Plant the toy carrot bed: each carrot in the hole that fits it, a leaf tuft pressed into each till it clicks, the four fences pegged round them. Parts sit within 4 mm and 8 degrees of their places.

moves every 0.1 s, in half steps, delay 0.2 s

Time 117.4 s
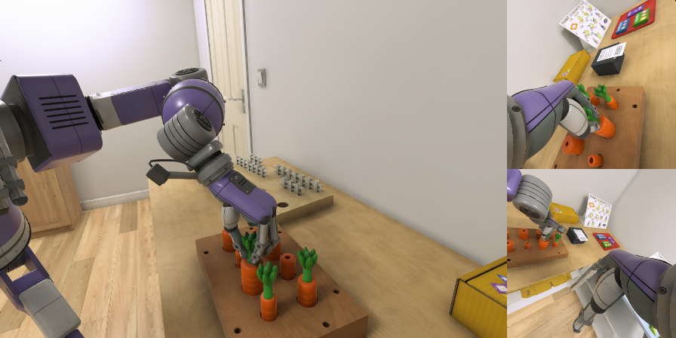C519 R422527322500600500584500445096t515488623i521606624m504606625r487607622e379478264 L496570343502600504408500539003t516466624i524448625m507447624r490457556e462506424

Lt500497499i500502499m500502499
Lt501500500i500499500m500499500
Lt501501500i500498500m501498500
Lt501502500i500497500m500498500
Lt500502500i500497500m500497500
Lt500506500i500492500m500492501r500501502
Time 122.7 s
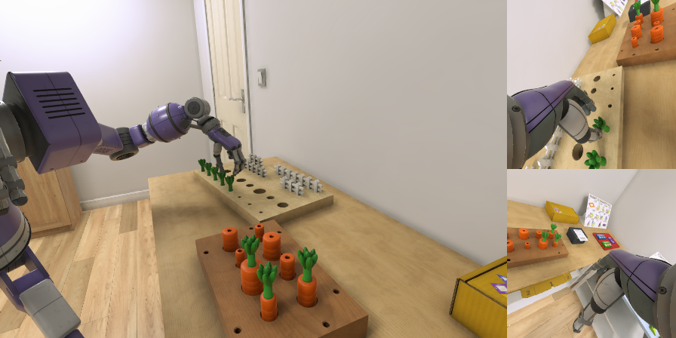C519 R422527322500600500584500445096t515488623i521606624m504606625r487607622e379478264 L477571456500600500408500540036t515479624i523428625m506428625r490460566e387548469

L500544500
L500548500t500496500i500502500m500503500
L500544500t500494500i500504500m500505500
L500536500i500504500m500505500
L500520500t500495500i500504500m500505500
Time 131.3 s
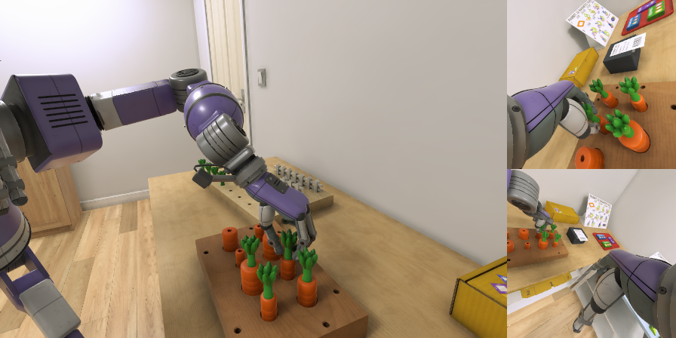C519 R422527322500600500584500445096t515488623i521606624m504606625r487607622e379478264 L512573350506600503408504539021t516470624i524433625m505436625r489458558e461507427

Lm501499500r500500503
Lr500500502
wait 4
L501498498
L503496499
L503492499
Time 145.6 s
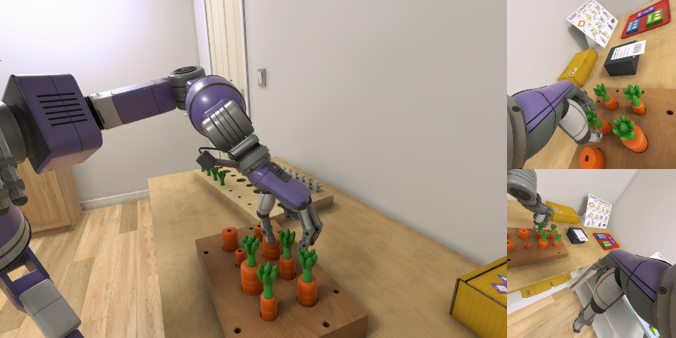C519 R422527322500600500584500445096t515488623i521606624m504606625r487607622e379478264 L511568350500600499408500539040t515481624i523425625m506425625r490459566e460505428

L495438511t500497500i500501500m500501500
L490432529t500492499i500503500m500503500r500500498
L477460565t500499500i501500500m500500501r500500501
L464498602502498501500t500495500i500503500m500503500r500500499
L457518621t500503500i500500501m500500501r500500501
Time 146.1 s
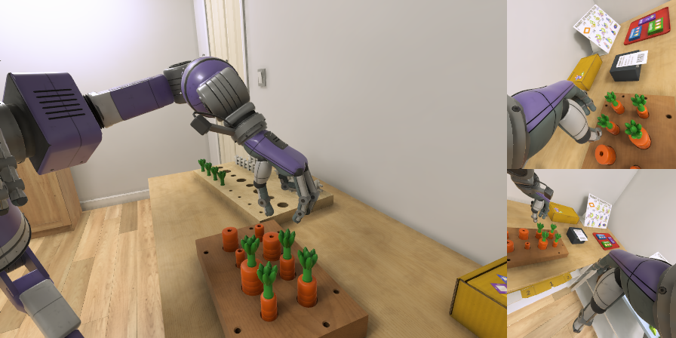C519 R422527322500600500584500445096t515488623i521606624m504606625r487607622e378478264 L510554354500600499408501539033t515476624i523428625m506427625r490459565e457501432

L457520621500498500500t500503500
L457520621i500499500m500499500
L457520621502498501500e409592573
L456520623e402588557
L456520626502496501500
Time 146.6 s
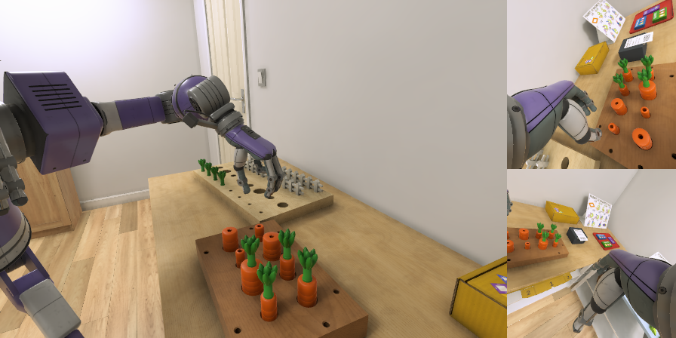C519 R422527322500600500584500445096t515488623i521606624m504606625r487607622e378478263 L498558385501600499407501537035t515478624i524428626m506428626r490459566e439519457

L458520622
L460520621
L457520624502498501500
L456518623e405542506
L457518621501498503500
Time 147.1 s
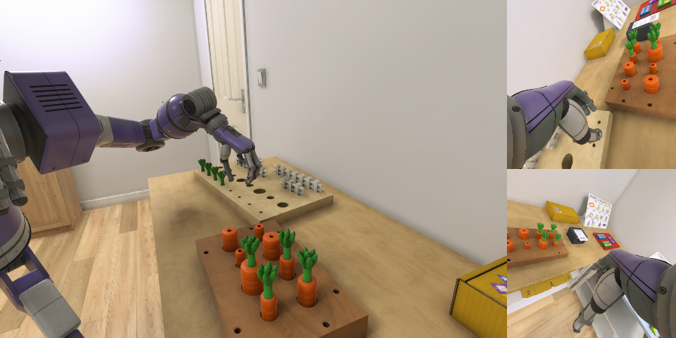C519 R422527322500600500584500445096t515488623i521606624m504606625r487607622e379478263 L487563418501600499406501535036t515479624i524428625m506428625r490459566e411542468

L458518622502496501500
L457520624
L460518616502498501500
L463516606
L468512588502498501500
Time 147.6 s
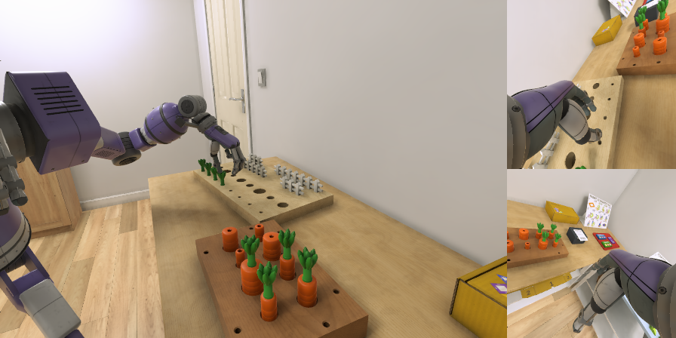C519 R422527322500600500584500445096t515488623i521606624m504606625r487607622e378478263 L475568451500600499406501533036t515479624i524428625m506428625r490459566e389552467

L476510567
L483508548
L493504524
hold
hold
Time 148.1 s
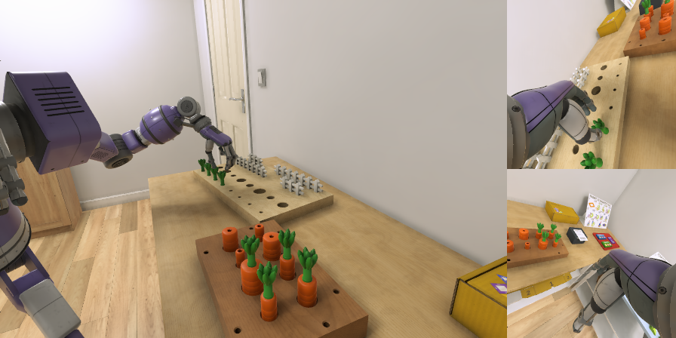C519 R422527322500600500584500445096t515488623i521606624m504606625r487607622e379478264 L468571470500600500405500532036t515479624i524428625m506428625r490459566e381553466

hold
L500500500
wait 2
L502516501
L502534501
L502544501
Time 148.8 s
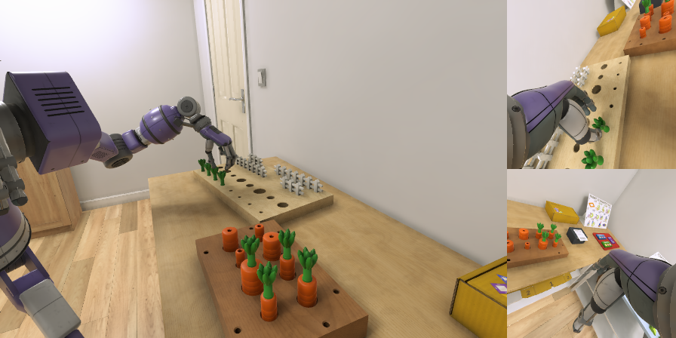C519 R422527322500600500584500445096t515488623i521606624m504606625r487607622e379478264 L468571470500600500405500532036t515479624i524428625m506428625r490459566e381553466

L500546500t500498500i500503500m500503500
L500542500t500496500i500505500m500505500
L500534500
L500520500t500497500i500505500m500505500
Lt500497500i500505500m500505500
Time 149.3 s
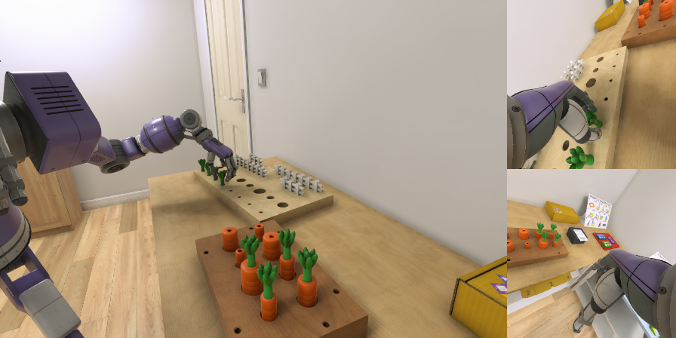C519 R422527322500600500584500445096t515488623i521606624m504606625r487607622e379478264 L469583470500600500405500532030t515476624i524431625m506431625r490459566e379557464

Li500505500m500505500
L500500500t500497500i500505500m500505500
Lt500497500i500505500m500505500
Lt500497500i500505500m500505500
Lt500497500i500505500m500505500
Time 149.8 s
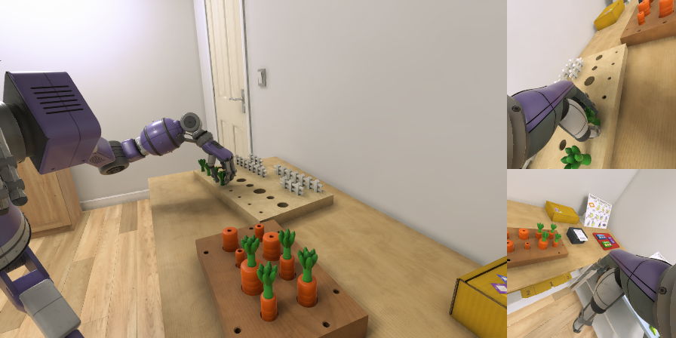C519 R422527322500600500584500445096t515488623i521606624m504606625r487607622e379478264 L469584470500600500405500532019t515472624i524438625m506438625r490459566e379558463

Lt500496500i500505500m500505500
Li500505500m500505500
Lt499496501i500506500m500505500
Lt499499501i500502500m500505500
Lt500496498i499503498m500502498
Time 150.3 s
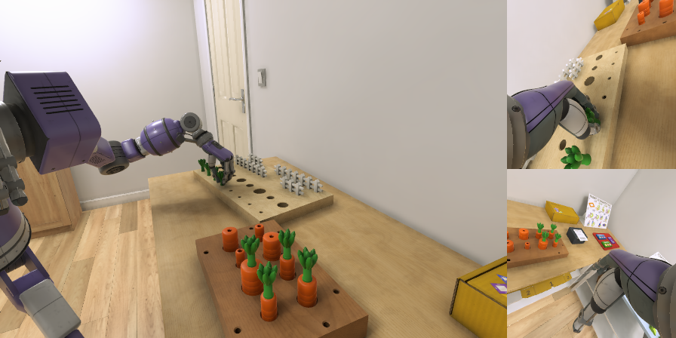C519 R422527322500600500584500445096t515488623i521606624m504606625r487607622e379478264 L469584470500600500405500532008t516468624i524445626m506445626r490459566e379558463

Lt502489496i498505497m500504497r500500497
Lt502485495i498507497m500506496
L500496500t502487496r500500497
L501480498i498508497r500500497
L502462492m499507496
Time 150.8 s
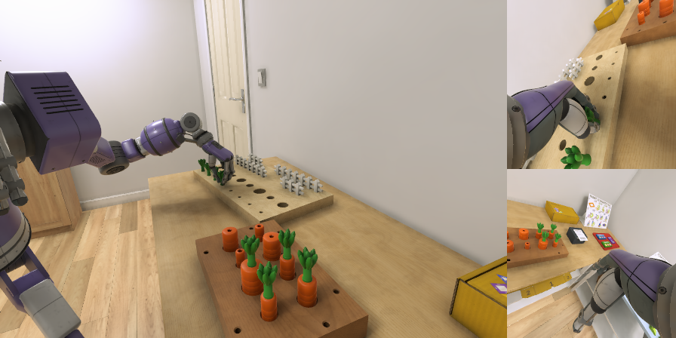C519 R422527322500600500584500445096t515488623i521606624m504606625r487607622e379478264 L469584470500600500405500532004t515466624i524446625m506447625r490459563e379558463

L509454466500496500500r500500497
L520456437500492500500t501488496m499507497r500499497
L529464410500488500500
L533472391500488500500m500506497r500499497
L536476379500486500500
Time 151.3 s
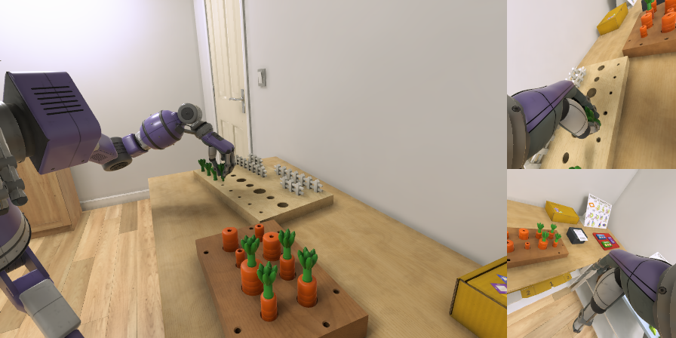C519 R422527322500600500584500445096t515488623i521606624m504606625r487607622e379478264 L471575461500600500404500528004t516466624i524447625m506447625r490459559e381555465

L535476381497486501500
L532474382497486501500r500499499
L528474381498486499500
L526476380498486499500
L525476377500486500500
